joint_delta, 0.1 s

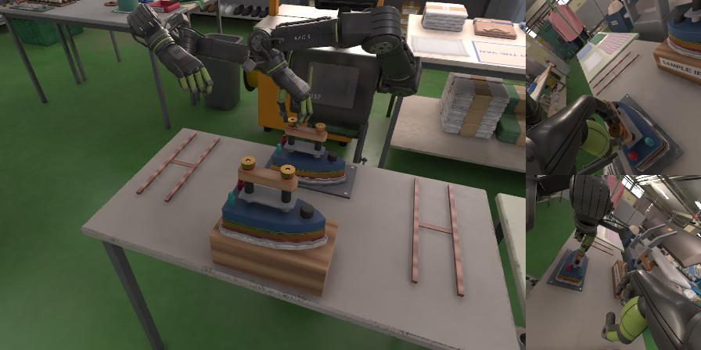R joints 120 65 -91 81 138 -89 -42, 438 -302 253, -3 20 -98, 33 93 18, 20, tips 16 22 106, 17 71 107, 6 44 74, -10 41 66, -22 39 59. L joints 133 -14 -104 77 124 -115 160, 359 -61 181, 1 1 -100, -16 -99 -1, 23, tips 15 -27 124, 24 -64 125, 7 -65 126, -10 -40 66, -21 -40 59. Torso joints 235. Base. Camera 1165 142 667, -72 -26 -64, -34 94 0

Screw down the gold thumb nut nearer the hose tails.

R500500500500500500500501t500500500i500500500m500500499r500500500l500500500 L500500501500501499498484t500496500i500504500m500502499r500500500l500500500 B500500500
